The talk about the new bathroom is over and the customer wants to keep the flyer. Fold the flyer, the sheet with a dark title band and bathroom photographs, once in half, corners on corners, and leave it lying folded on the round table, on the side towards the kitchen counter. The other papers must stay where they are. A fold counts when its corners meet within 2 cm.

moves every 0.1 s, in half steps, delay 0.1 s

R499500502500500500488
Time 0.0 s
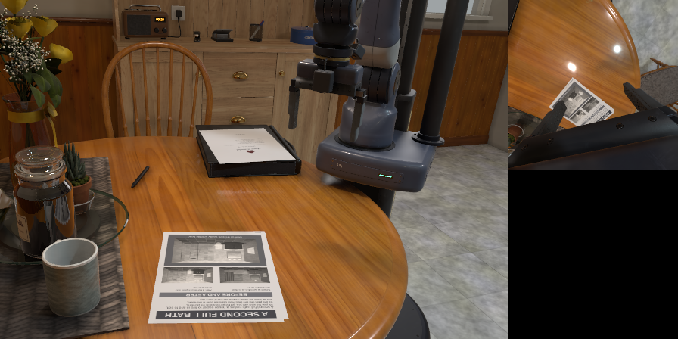C523 R536570459500600500590500457110e569474527

R488506493500510500500
R468518482500524500500
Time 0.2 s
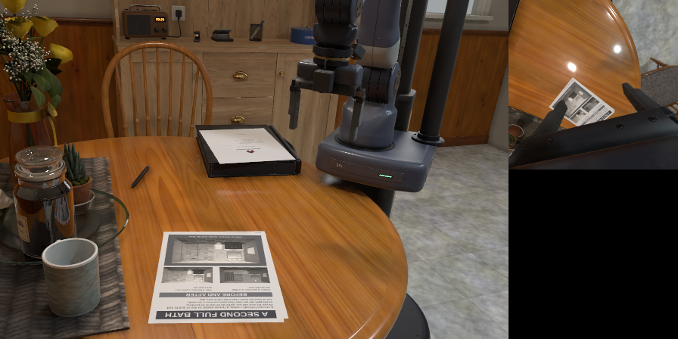C523 R536570459500600500590500456102e569474527

R447530469500532500500
R431540461500534500500
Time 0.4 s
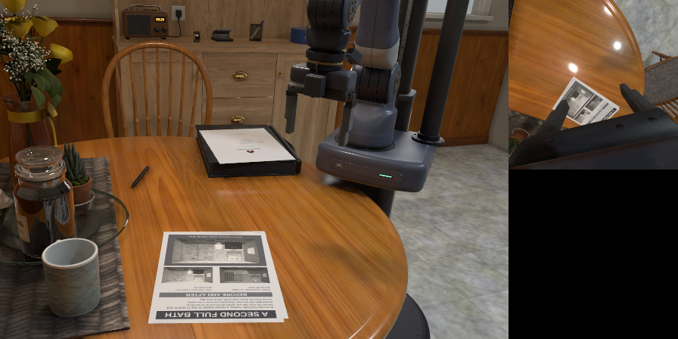C523 R530574455500600500583500444098e565476521

R425546456500534500500
R425550456499534502500
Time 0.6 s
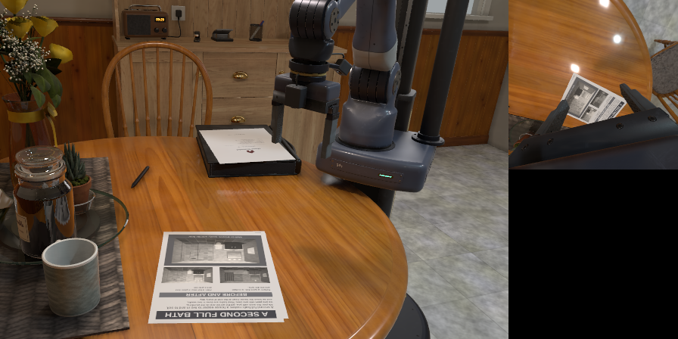C523 R522579450501600500574500433098e559480514

R426554457499534502500
R428556458497534501500
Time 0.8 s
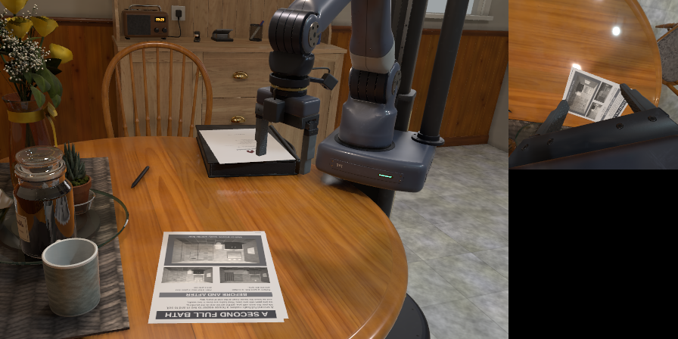C523 R514585445500600500565500424098e553486507

R429558460497534501500
R433562462499534502500
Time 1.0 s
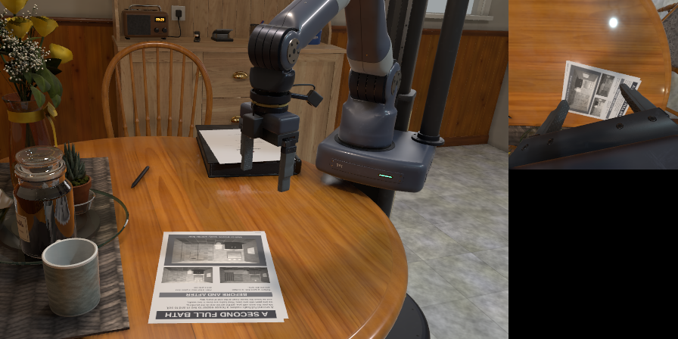C523 R508589441500600500558500418098e550489504

R437570463500534500500
R441574465500534500500
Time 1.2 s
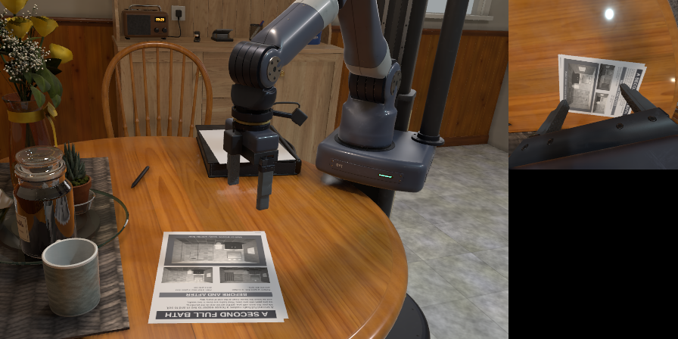C523 R499599436501600500543500410098e541500496

R449578472499534502500
R458586475499534502500
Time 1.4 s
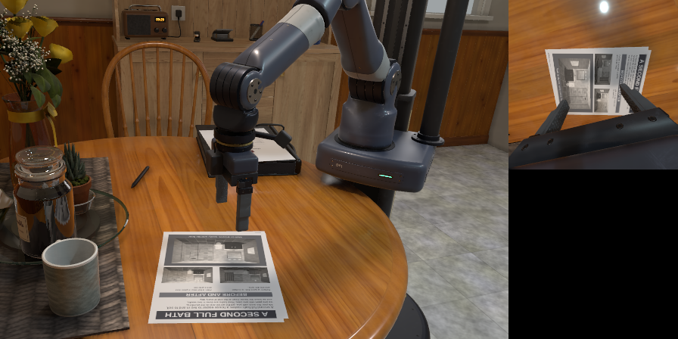C523 R493607432501600501531500405098e536508491

R472580483497534501500
R484570492497534501500
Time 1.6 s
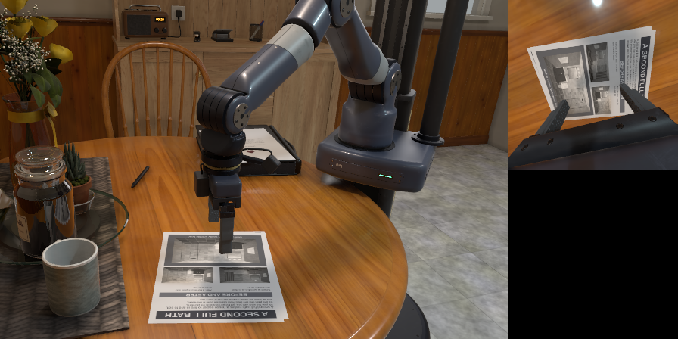C523 R490617430501600501519500402098e533515488

R493546497499524502500
R498522499499510502500
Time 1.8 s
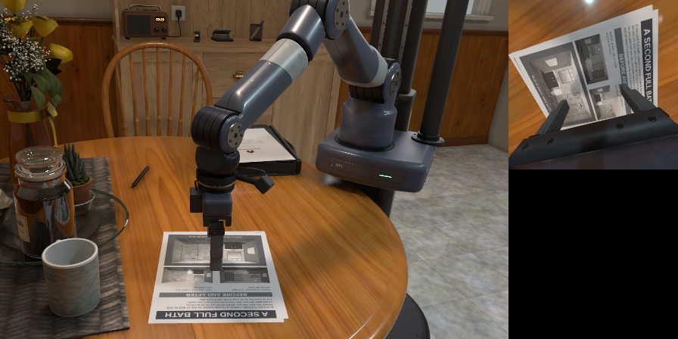C523 R489623430500600500509500400098e532519487

R502504501
hold
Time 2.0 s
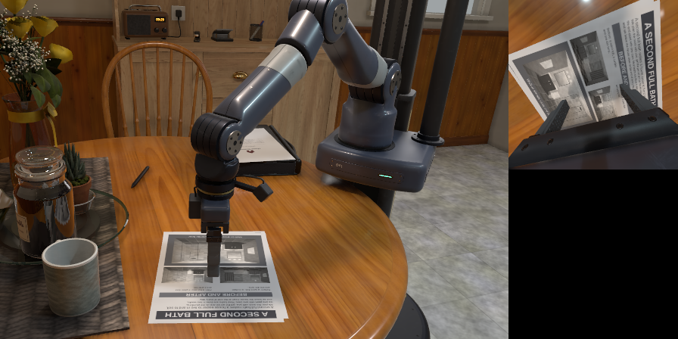C523 R489623430500600500508500400098e532519486

R501500503500500500500
hold
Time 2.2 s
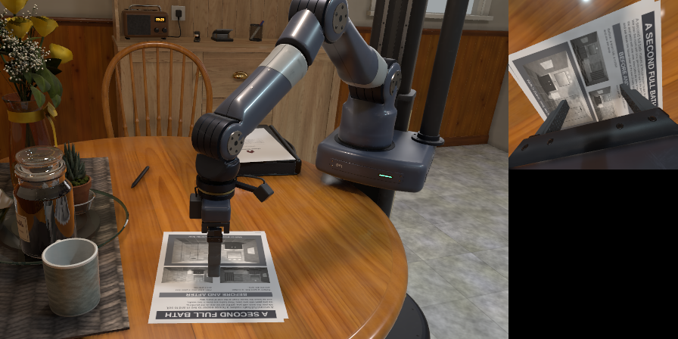C523 R489623430500600500508500400098e532519486

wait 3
R501496503
hold
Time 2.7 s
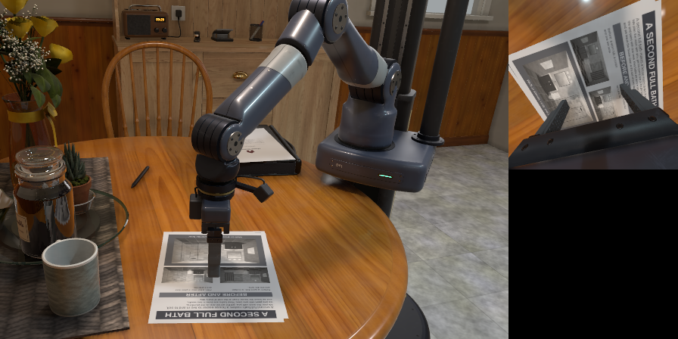C523 R489623430500600500508500400098e532519487

hold
hold
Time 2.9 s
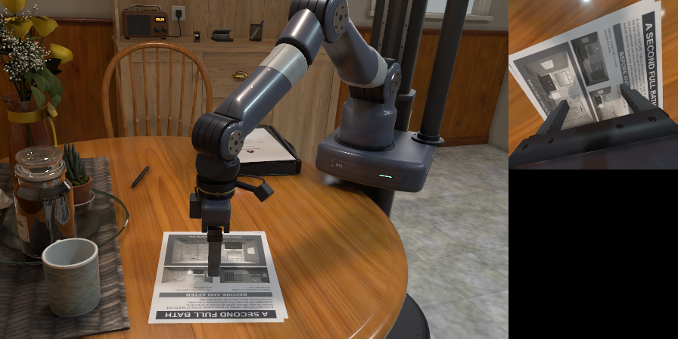C523 R489623430500600500508500400098e532519487

R506512500500502500500
R511526500500504500500
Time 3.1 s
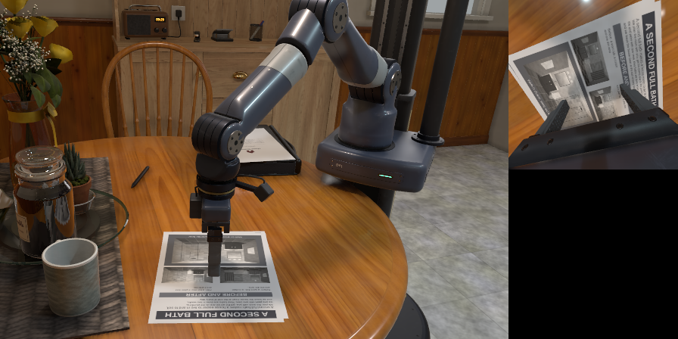C523 R489624430500600500507500400098e532519486

R509528499
R504522501
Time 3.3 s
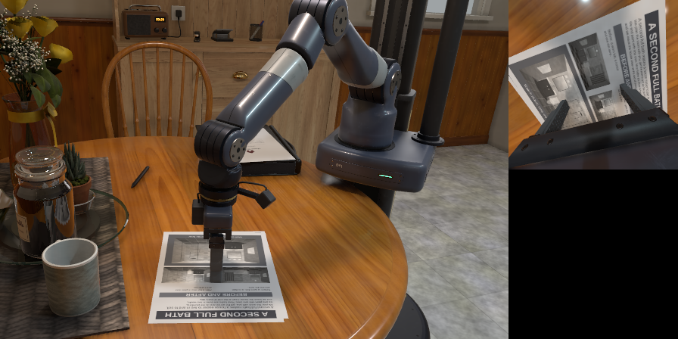C523 R490628430500600500506500400098e532521485

R502518501
R501514503
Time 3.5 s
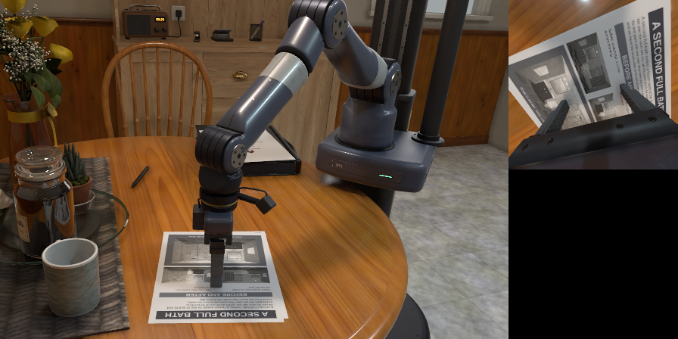C523 R490629430500600500506500400098e531522485

hold
hold
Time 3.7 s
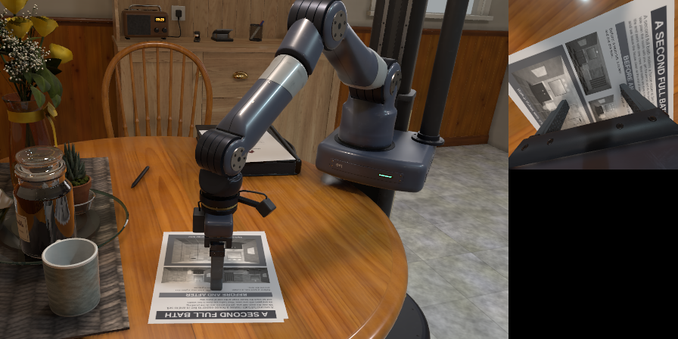C523 R490630429500600500506500400098e531522485

hold
R501504503
R501506503500500500490
R501506503500500500490
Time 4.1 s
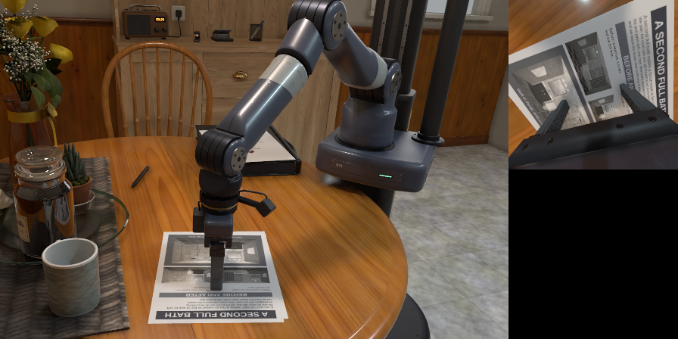C523 R490630430500600500506500400094e531522485

R501506503500500500490
R501506503500500500490
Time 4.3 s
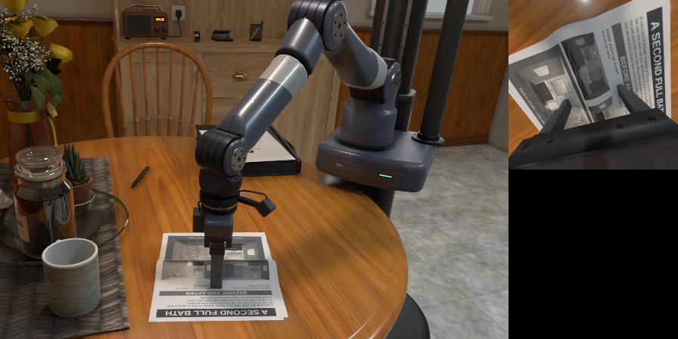C523 R490630429500600500506500400085e531522485

R501506503500500500490
R501506503500500500490
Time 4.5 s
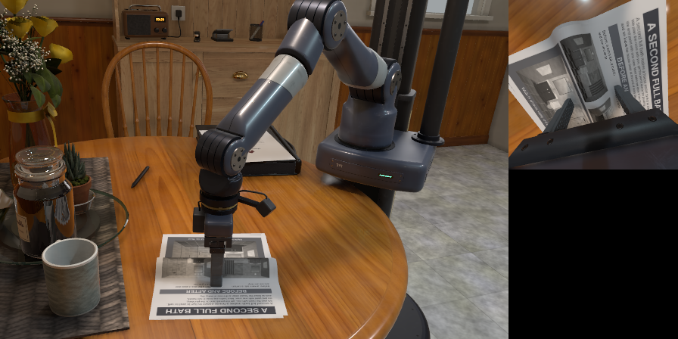C523 R490630430500600500506500400075e531522485

R501506503500500500490
R501506503500500500490
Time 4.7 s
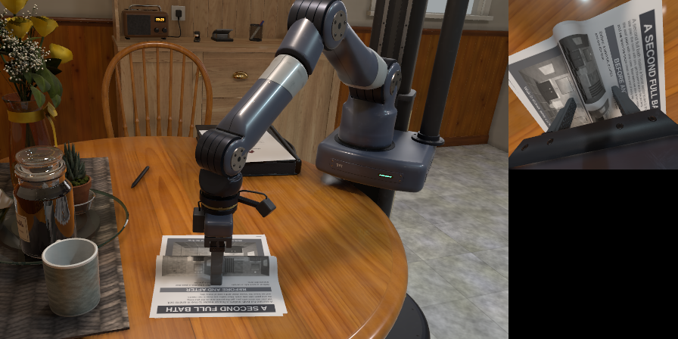C523 R490630429500600500506500400066e531522485

R501506503500500500490
hold
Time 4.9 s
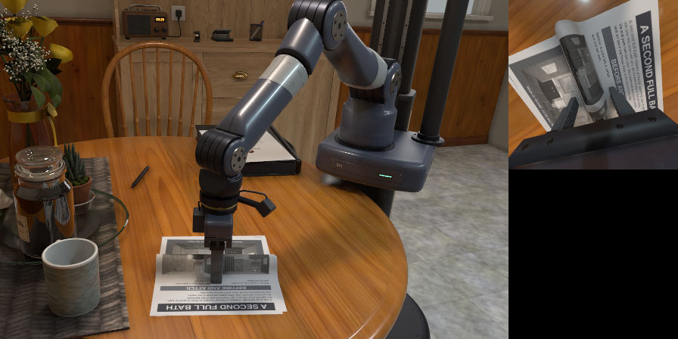C523 R490630429500600500506500400056e531522485

R501506503500500500495
R501500503
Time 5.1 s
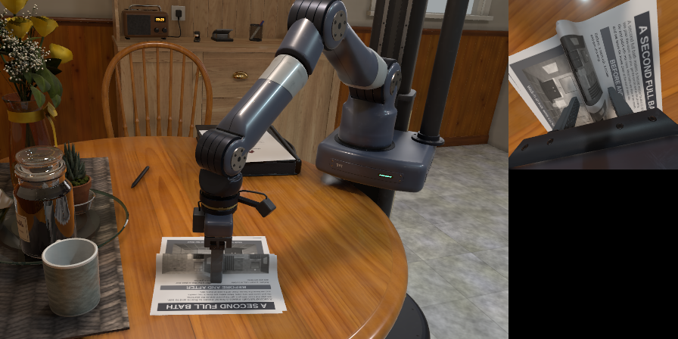C523 R490630429500600500506500400052e531522485

R501492503500500500494
R501484503
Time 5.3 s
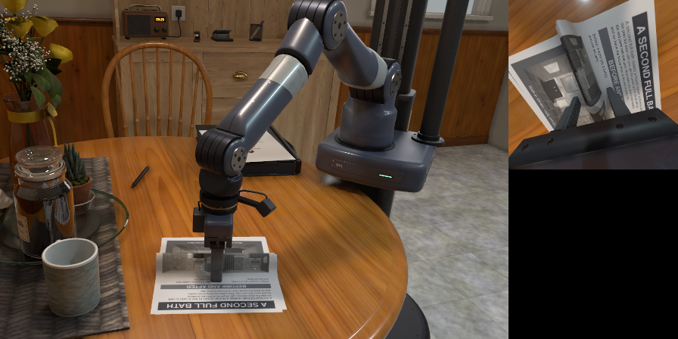C523 R490630430500600500506500400046e531522485

R501480503
R502480501
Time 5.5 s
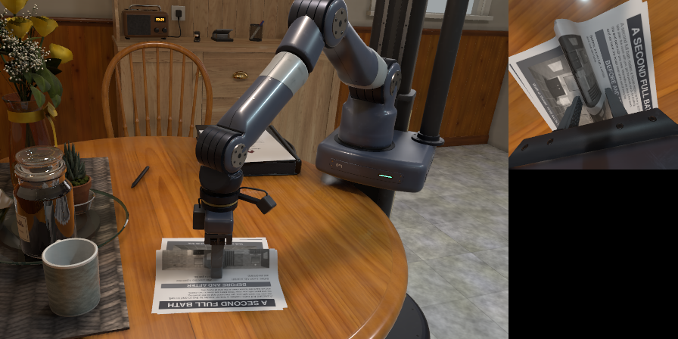C523 R490628430500600500506500400046e532521485

R500476500
R500472500
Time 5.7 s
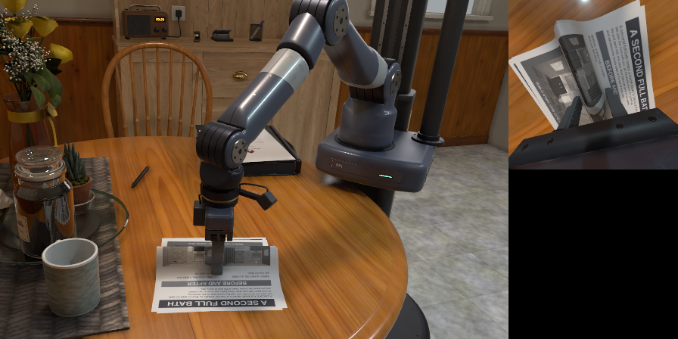C523 R490625430500600500506500400046e532519486

R499474502
R501486503
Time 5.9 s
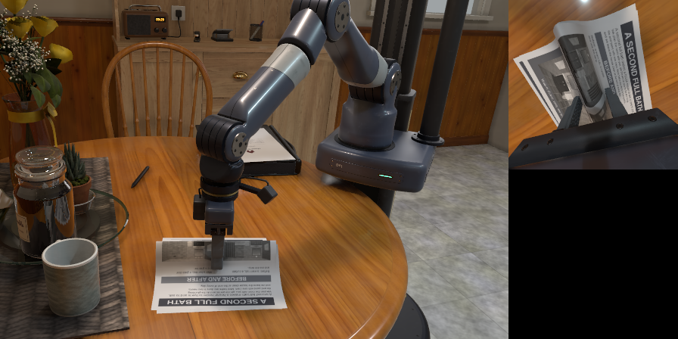C523 R490623430500600500506500400046e533518487

hold
hold
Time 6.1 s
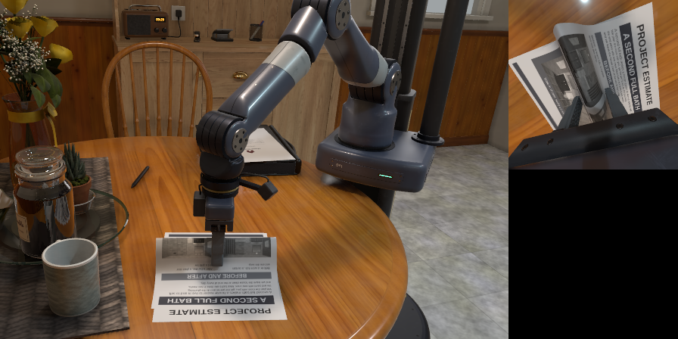C523 R490622430500600500506500400046e533518487

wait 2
R499492502500500500490
R499486502500500500490
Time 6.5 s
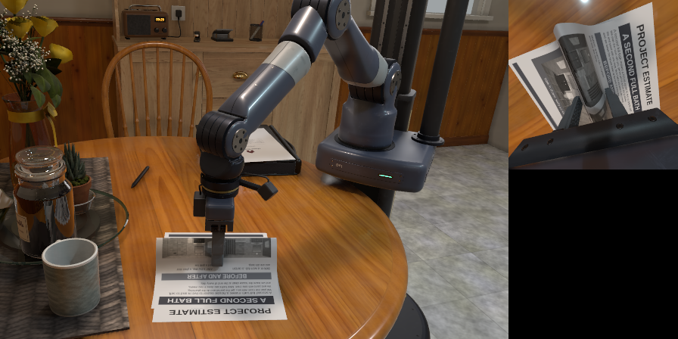C523 R490622430500600500506500400046e533518487

R500486500500500500490
R502490501500500500490
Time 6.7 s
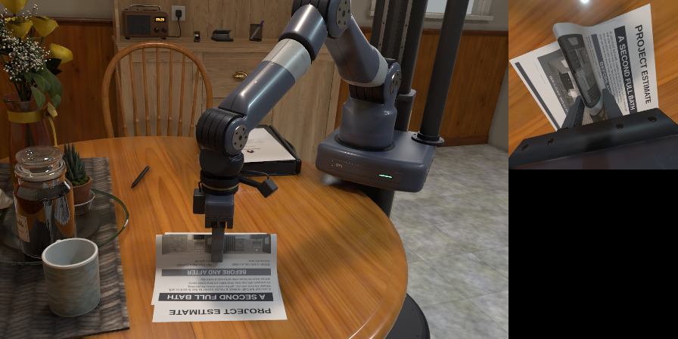C523 R490620430500600500506500400033e533517487

R502494501500500500490
R501496503500500500490
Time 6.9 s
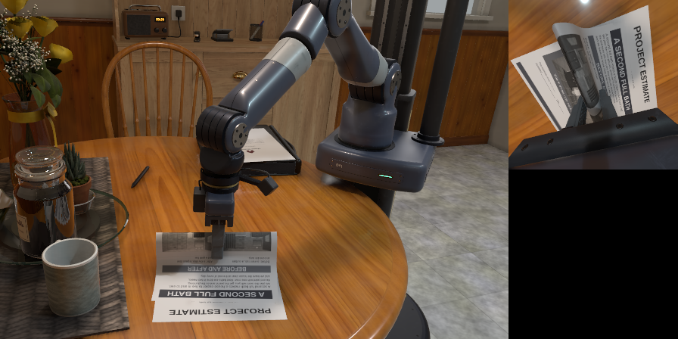C523 R490620430500600500506500400023e533516487

R499496502500500500490
R499496502500500500492
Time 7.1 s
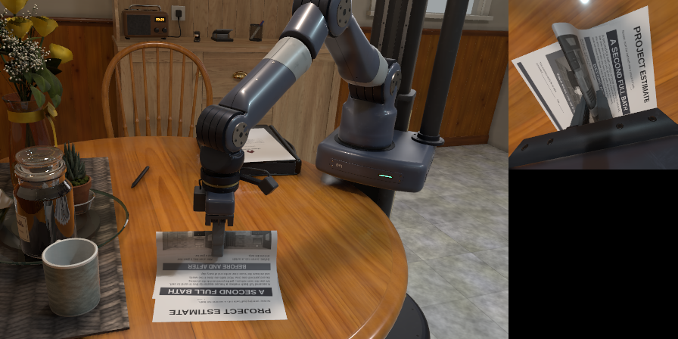C523 R490619430500600500506500400013e533516487

R501490503500500500493
R501478503
